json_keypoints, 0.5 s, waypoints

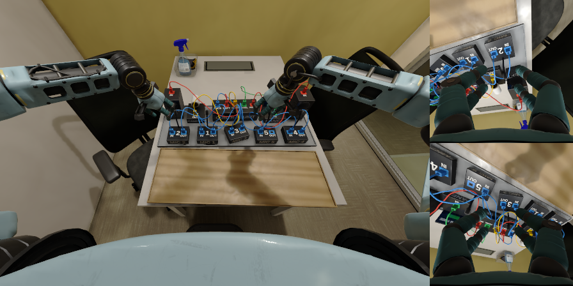R 543 -197 258, 21 11 -97, -47 88 0, 46, tips 19 -31 131, 19 31 131, -19 32 131, -19 -32 131. L 551 207 247, 28 -7 -96, 29 96 2, 46, tips 19 31 131, 19 -31 131, -19 -32 131, -19 31 131. Base. Head 0 57. Camera 124 0 688, 54 0 -84, 0 -100 0
{"right": {"points": [517.3, -210.2, 373.9, 558.3, -225.8, 257.5, 527.7, -167.7, 257.5], "thumb": [18.6, -30.8, 130.7], "index": [18.6, 31.1, 131.0], "middle": [-18.6, 31.9, 130.7], "ring": [-18.6, -31.7, 130.6]}, "left": {"points": [517.9, 215.2, 361.8, 560.6, 238.3, 247.2, 541.3, 175.6, 246.2], "thumb": [18.6, 30.9, 130.8], "index": [18.6, -30.9, 130.9], "middle": [-18.6, -32.2, 130.6], "ring": [-18.6, 31.4, 130.7]}, "base": [0.0, 0.0, 0.000], "head": [-0.002, 1.000]}

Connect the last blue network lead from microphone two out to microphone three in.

{"right": {"points": [480.5, -328.4, 401.2, 507.9, -349.1, 281.6, 469.8, -295.3, 281.7], "thumb": [18.6, -30.9, 130.7], "index": [18.6, 31.2, 131.0], "middle": [-18.6, 32.3, 130.7], "ring": [-18.6, -32.1, 130.7]}, "left": {"points": [481.5, 301.7, 400.2, 509.8, 323.7, 281.0, 474.5, 268.3, 280.5], "index": [18.6, -31.0, 130.9], "middle": [-18.6, -32.3, 130.7], "ring": [-18.6, 31.0, 130.7]}, "base": [0.0, -0.1, 0.000]}
